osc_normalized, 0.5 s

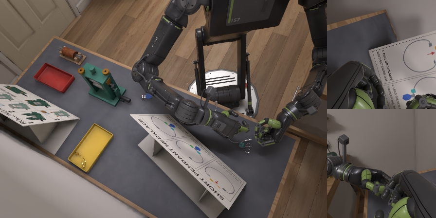R 453 -88 1007, -37 67 -64, 85 52 4, 11, tips 17 28 107, 18 65 108, 6 43 74, -10 40 66, -21 39 60. L 504 -54 974, -9 -99 -5, -83 5 55, 0, tips 17 -38 104, 20 -52 106, 7 -44 64, -10 -42 57, -22 -41 52. Base. Camera 778 -302 1871, -43 -7 -90, 10 99 -12

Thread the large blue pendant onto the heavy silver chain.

[-0.177, -0.066, -0.151, -0.210, -0.338, 0.378, 0.77, 0.000, 0.000, 0.000, 0.000, 0.000, 0.000, 0.000, 0.000, 0.000, 0.000, 0.000, 0.000, 0.000, 0.000, 0.000, 0.000, 0.000, 0.000, 0.000, 0.000, 0.000, 1.00, 0.001, -0.015, -0.006, 0.004, 0.014, -0.005, 0.000, -0.003, -0.026, 0.001, -0.003, -0.014, -0.003, -0.009, -0.019, 0.000, 0.000, 0.000]
